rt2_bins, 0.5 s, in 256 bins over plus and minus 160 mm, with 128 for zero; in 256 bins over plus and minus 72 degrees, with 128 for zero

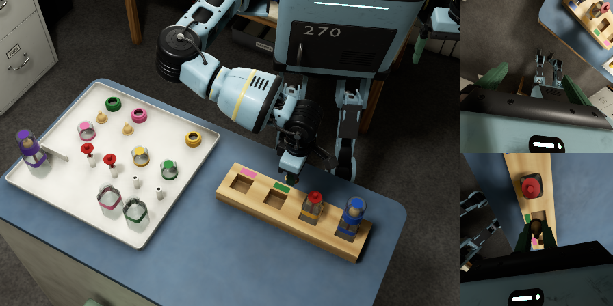R 457 -93 949, 0 -1 -100, 94 -33 0, 21. L 273 207 1197, 0 0 -100, 0 -100 0, 110. Base. Camera 1186 -163 2019, -59 -7 -81, -12 99 0

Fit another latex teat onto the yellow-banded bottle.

0 146 170 126 128 128 142 209 128 128 128 128 128 128 0 128 128 128
